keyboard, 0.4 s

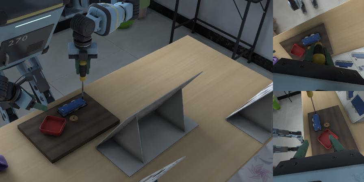R -299 969 1090, 50 71 49, 70 0 -71, 70. L -144 916 1241, -1 100 -1, 99 1 16, 29. Base. Camera 1895, 5 63 78, 100 -8 0

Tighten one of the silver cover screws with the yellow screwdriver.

L> r1 s1 q48 x29
